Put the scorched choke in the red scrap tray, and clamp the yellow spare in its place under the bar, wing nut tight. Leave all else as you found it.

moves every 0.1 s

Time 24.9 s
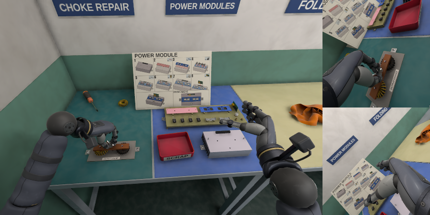C541 R558580338442511581580493559096t515488623i521606624m504606625r487607622l472604602e581633228 L448627344500600500438500421011t515468625i524444627m506441626r490460566l478461560e404622266

Lt500499500m500505500
Lt500500499m500505500
Lt500493498i499506499m500502499l500500499
Lt501487497i499508498m500503498r500500498l500500498
Lt501485496i499508498m500504497r500500497l501500497
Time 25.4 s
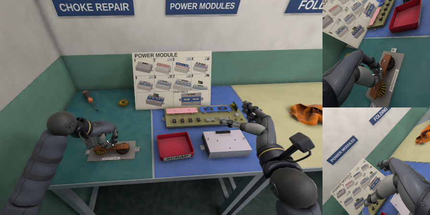C541 R558580338442511581580494559096t515488623i521606624m504606625r487607622l472604602e581633228 L448627344500600500438500421008t515467625i524444626m506443626r490460565l478461559e404622266

Lr500500497
Lt501487496m500505497r500500497l501499497
Li498508497r500500497
L500499500l501500498
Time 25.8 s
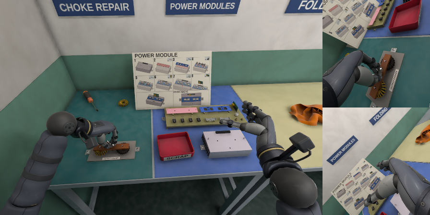C541 R558580338442511581580493559096t515488623i521606624m504606625r487607622l472604602e581633228 L448627344500600500438500421007t515466625i525444626m506443625r490460561l479460556e405622266

L500497500r500500497l500500498
L500493500t501486495m499506497l500500498
L500490500i497508497r500499497l500500498e503499506
L500486500t501484495i497509497m500507497l500499498
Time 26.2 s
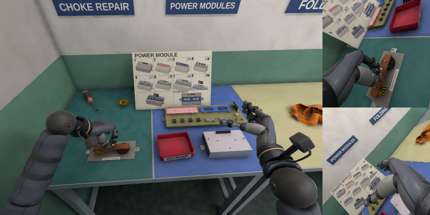C541 R558580338442511581580494559096t515488623i521606624m504606625r487607622l472604602e581633227 L448626344500600500438500421007t515465625i525444626m506443625r490460558l479460553e405622266

L501483500i497510496
L505488501499499500500i499506498r500499499l500499499
L511491504t501493498i499506498r500499499l500499499
L520494507500497500500t500504502i500501500m500499502r500501509l501502508
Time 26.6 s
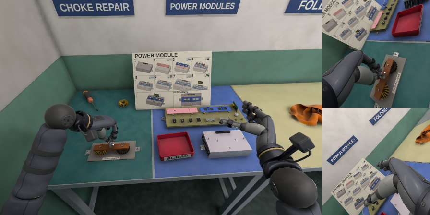C541 R558580338442511581580493559096t515488623i521606624m504606625r487607622l472604602e581633228 L451620345500600500439500421000t515456622i524448625m506447623r490459557l478459552e406620272

L529497510500495500500t500502502i500501500m500501502
L537499512500494500500t500501502m500502502
L537500512500494500500t500499500m499500500
L521501507t501493497i499506498m500503498r500499499l500499499
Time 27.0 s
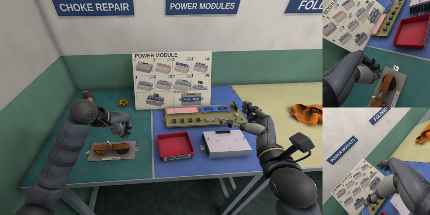C541 R558580338442511581580494559096t515488623i521606624m504606625r487607622l472604602e581633228 L465620350500600499446500416000t515458624i524448625m506448625r490460566l479461560e416621280

Lt501487495i498508498m500506497r500500497l500500497
L499500499t501490497i498506498m500505498l501500497
Lt500498500i499502499m500501500r500500497l501500497
L496499498502501499500r500500497
